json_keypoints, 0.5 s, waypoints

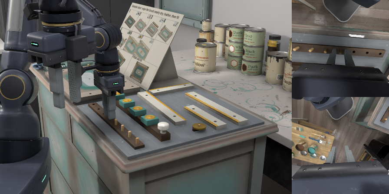R 353 -184 237, -1 0 -100, 50 86 0, 26. L 324 228 37, 0 0 -100, -58 81 0, 24. Base. Camera 587 -814 480, -14 93 -35, 99 14 -1
{"right": {"points": [353.6, -183.9, 357.2, 341.4, -204.2, 237.3, 364.6, -164.2, 237.1]}, "left": {"points": [324.4, 227.7, 157.0, 311.5, 245.8, 37.0, 337.3, 209.8, 36.9]}, "base": [0.0, 0.0, 0.000]}

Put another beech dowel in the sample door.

{"right": {"points": [353.7, -184.0, 357.2, 341.4, -204.2, 237.3, 364.7, -164.3, 237.1]}, "left": {"points": [324.4, 227.1, 156.5, 318.7, 236.0, 36.5, 330.5, 219.4, 36.5]}, "base": [0.3, -0.4, -0.001]}
